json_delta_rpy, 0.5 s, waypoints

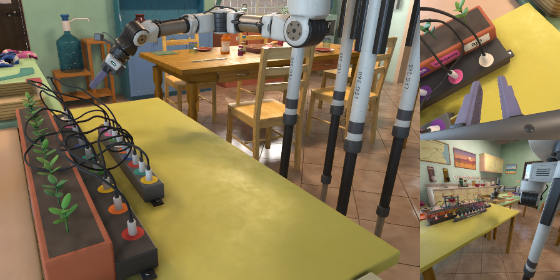R 841 -350 153, 65 -21 -73, -31 -95 1, 23. Base. Camera 1079 862 434, -46 -80 -38, -87 49 1

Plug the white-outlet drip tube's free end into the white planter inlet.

{"arm": {"position": {"x": -74.3, "y": 5.5, "z": 63.4}, "rotation": {"roll": 0.0, "pitch": 0.1, "yaw": 0.1}}}
